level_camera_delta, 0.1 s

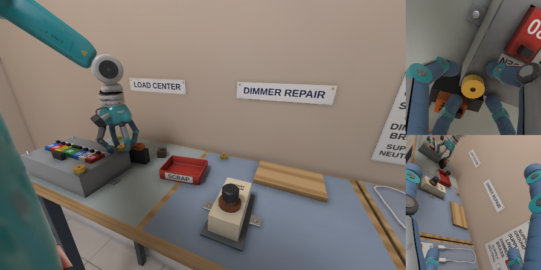R 400 -15 -51, -64 7 76, 76 -5 65, 126, tips 0 -73 123, 72 0 123, 0 72 123, -72 0 123. L -240 225 469, -1 100 0, -69 0 -72, 42, tips 0 28 123, 29 0 123, 0 -28 123, -29 0 123. Base. Head 48 22. Camera 1152, 0 37 93, 100 0 0

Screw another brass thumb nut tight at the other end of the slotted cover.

R500500500 L500495499500500500501t500501501i500500500m500500501r500500500 B500500500
